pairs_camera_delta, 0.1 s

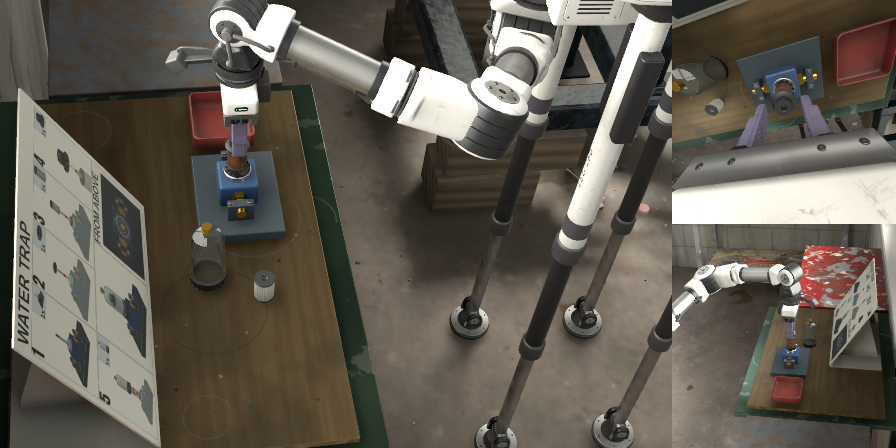R -144 -131 1643, -7 64 76, -14 -77 63, 46. Base. Camera 1338, 7 -64 -76

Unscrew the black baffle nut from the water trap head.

position x=+0 y=+1 z=+2 rotation rx=-0.2 ry=+1.2 rz=+1.5 grip=-3 | base forward=+0 left=+0 turn_left=+0.0
